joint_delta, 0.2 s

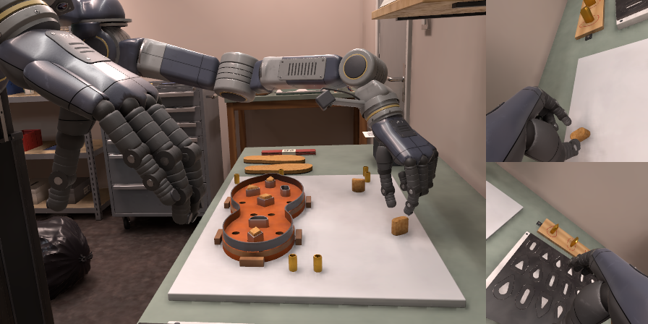R joints 85 69 -48 103 71 -97 2, 418 -444 214, 0 0 -100, 100 0 0, 96, tips 15 -12 123, 21 106 124, 4 106 125, -13 107 122, -28 104 102. L joints 1 77 -66 31 81 -58 -31, 686 -22 65, -1 0 -100, -60 80 1, 12, tips 15 -28 125, 15 -66 125, 6 -44 74, -10 -40 66, -21 -39 60. Torso joints 573. Base. Camera 593 -780 331, -20 95 -24, 98 20 -6

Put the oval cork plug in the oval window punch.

R500500500501500500501500 L491494504483502509479499t501500500i500500500m500500500r500500500l500500500 B500500500
